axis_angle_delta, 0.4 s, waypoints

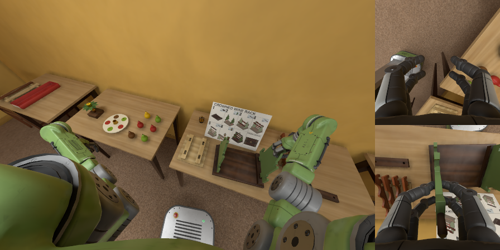R 489 -435 271, 0 5 -100, 9 99 5, 4, tips 18 -9 144, 18 12 146, -18 11 145, -18 -9 145. L 320 620 216, 0 0 -100, 95 31 0, 51, tips 18 33 147, 18 -34 147, -18 -34 147, -18 34 147. Base. Camera 108 13 911, 61 10 -79, 17 -99 0

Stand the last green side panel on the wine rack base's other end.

right position: -0.1 0.0 -0.5; rotation: -0.04 0.12 0.99 0.5; gripper: 0.0; thumb: 0.0 4.0 -3.2; index: 0.0 -5.5 -6.0; middle: 0.0 -5.5 -5.7; ring: 0.0 5.2 -5.3
left position: 0.0 0.0 0.0; rotation: -1.00 0.06 -0.03 0.1; gripper: 5.2; thumb: 0.0 0.0 0.0; index: 0.0 -0.1 0.0; middle: 0.0 -0.1 0.0; ring: 0.0 0.1 0.0
base: 0.0 0.0 0.0
